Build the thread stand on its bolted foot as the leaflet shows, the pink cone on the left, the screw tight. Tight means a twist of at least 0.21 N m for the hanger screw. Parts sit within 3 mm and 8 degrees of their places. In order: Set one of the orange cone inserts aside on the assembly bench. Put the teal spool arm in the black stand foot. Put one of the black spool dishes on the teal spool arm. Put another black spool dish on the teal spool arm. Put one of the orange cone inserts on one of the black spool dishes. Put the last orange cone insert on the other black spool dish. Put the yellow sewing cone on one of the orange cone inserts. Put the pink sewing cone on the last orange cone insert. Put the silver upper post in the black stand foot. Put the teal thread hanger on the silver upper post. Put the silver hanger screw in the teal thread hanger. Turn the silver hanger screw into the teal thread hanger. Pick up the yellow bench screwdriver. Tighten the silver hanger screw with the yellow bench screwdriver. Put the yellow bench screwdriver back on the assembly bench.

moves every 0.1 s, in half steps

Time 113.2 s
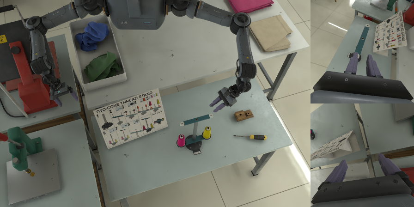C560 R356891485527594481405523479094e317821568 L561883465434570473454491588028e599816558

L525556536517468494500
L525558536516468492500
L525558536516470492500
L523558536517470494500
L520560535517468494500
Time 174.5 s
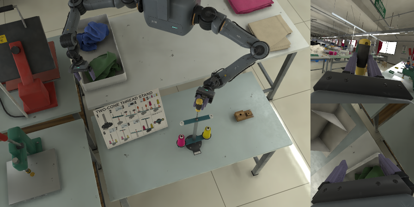C560 R371913540519594473403523512094e362843631 L538853452458466416411499545033e626838529

L500508500500514500500
L500504500500522500500
L500504500499526498500
L498504501499528498500
L498502501500528500500
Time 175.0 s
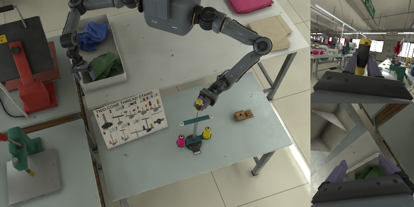C560 R371913540519594473403523512094e362843631 L538854452441465427423499563033e630836534

L499502503502530499500
L499502503501530497500
L499502503500530500500
L498502501500530500500
L498502501499530498500
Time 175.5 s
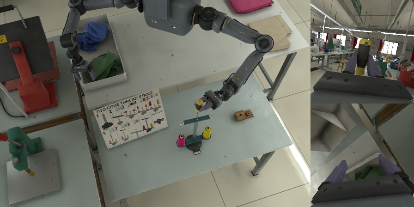C560 R371913540519594473403523512094e362843631 L538854452423466446443499582033e632835536

L496502502499530498500
L497502504499530498500
L497502504497530499500
L497502504497530499500
L497502504499526498500
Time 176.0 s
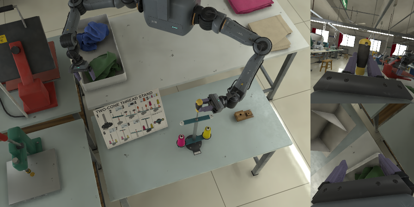C560 R371913540519594473403523512094e362843631 L537854452412466468466499594033e629835533

L499502503499518498500
L499502503497510499500
hold
hold
L498502501500500500500
L497502499500494500500
